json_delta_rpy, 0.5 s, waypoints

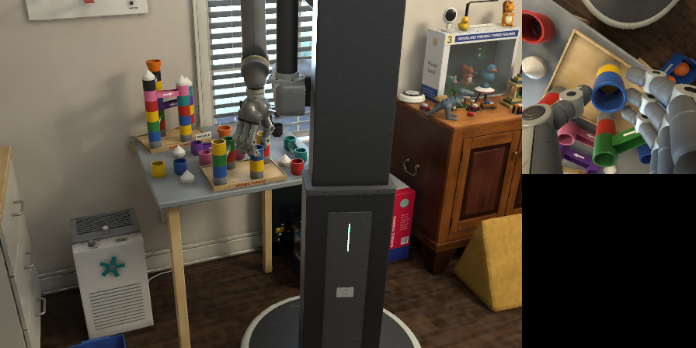R 318 229 842, 0 0 -100, -75 66 0, 42, tips 0 -34 176, 30 30 178, 0 32 178, -30 30 178. Base. Camera -1356 247 1526, 91 -2 -42, -2 -100 -1

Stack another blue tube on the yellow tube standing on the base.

{"arm": {"position": {"x": 0.6, "y": -0.8, "z": 13.5}, "rotation": {"roll": 0.1, "pitch": 0.1, "yaw": 0.1}, "grip": 0.33, "thumb": {"thumb_x": 0.0, "thumb_y": -4.3, "thumb_z": 0.1}, "index": {"index_x": 0.0, "index_y": 4.1, "index_z": 0.0}, "middle": {"middle_x": 0.0, "middle_y": 4.8, "middle_z": 0.2}, "ring": {"ring_x": 0.0, "ring_y": 4.1, "ring_z": 0.0}}}
